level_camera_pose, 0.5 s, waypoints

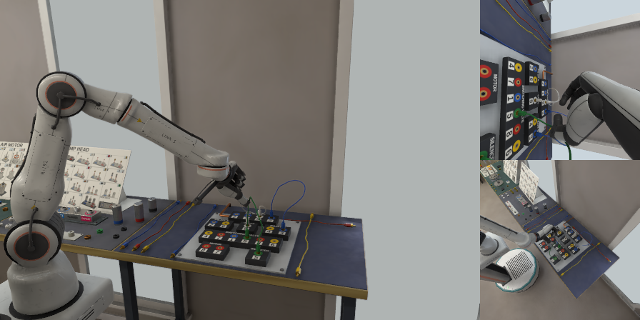R 0 455 1151, 59 73 33, -42 -7 90, 13, tips 24 42 155, 25 90 157, 9 62 105, -14 57 94, -31 56 84. Base. Camera 1477, -1 26 97, 100 2 0
R500614538559573533458493590013t500500500i500500500m500500500r500500500l500500500 B500500500

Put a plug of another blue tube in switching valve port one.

R486600537539588528437504578012t500501499i500499500m500500501r500500499l501499500
